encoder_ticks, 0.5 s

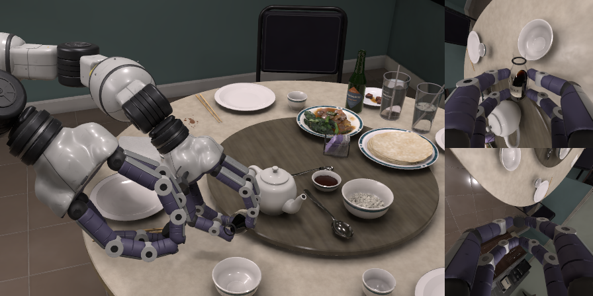R joints 120 64 -97 122 -116 85 -140, 765 -484 1089, 74 -20 -65, 67 37 65, 23, tips 30 -23 234, 29 25 234, -29 9 233, -29 -10 233. L joints 86 0 -79 70 -126 70 -122, 928 -199 861, 58 -28 -76, -77 13 -63, 38, tips 30 31 233, 29 -32 233, -29 -33 233, -29 33 234. Torso joints 469. Camera 776 -1160 1683, 10 84 -54, 99 -12 0
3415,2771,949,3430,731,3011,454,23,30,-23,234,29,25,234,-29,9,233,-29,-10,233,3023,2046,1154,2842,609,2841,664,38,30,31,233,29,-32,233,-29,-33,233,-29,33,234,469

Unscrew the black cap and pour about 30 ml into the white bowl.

3417,2776,945,3435,722,3013,459,7,29,-4,226,31,-5,221,-29,-18,220,-29,16,220,3037,1991,1114,2771,589,2845,616,23,29,14,227,29,-5,224,-29,-5,223,-29,3,223,469
